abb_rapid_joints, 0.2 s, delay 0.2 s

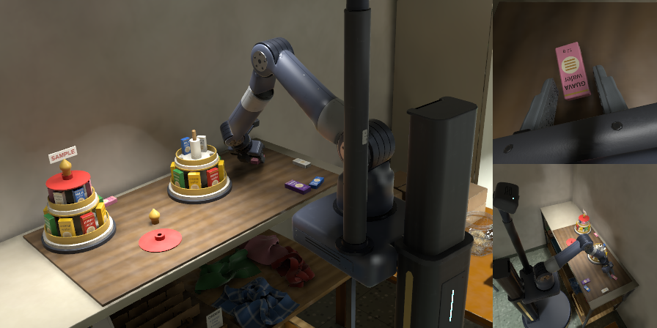R joints -7 66 73 -69 44 -60, 655 -71 27, 36 -61 -71, -86 -51 0, 42. Torso joints 588. Base. Camera -922 1008 890, 76 -50 -42, -57 -82 -6
MoveAbsJ [-7.1,66.0,73.0,-68.7,44.1,-59.8], vmax, fine, tool0;
g_MoveTo 42.0;
Set_torso [587.8];
Set_base [0.0,0.0,0.0];

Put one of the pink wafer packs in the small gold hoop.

MoveAbsJ [-7.1,65.9,73.0,-68.7,44.1,-59.9], vmax, fine, tool0;
g_MoveTo 23.0;
Set_base [0.0,0.1,0.0];
